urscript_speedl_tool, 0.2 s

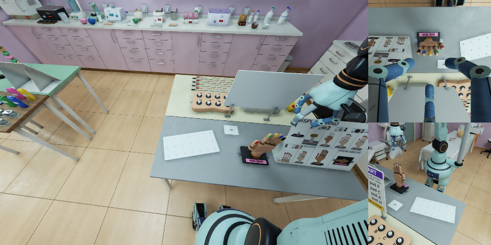R 432 352 276, 0 100 -1, -81 1 59, 60, tips 0 -38 146, 33 19 146, -33 19 146. Base. Camera 763, 0 81 59, 100 0 0

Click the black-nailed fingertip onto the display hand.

halt
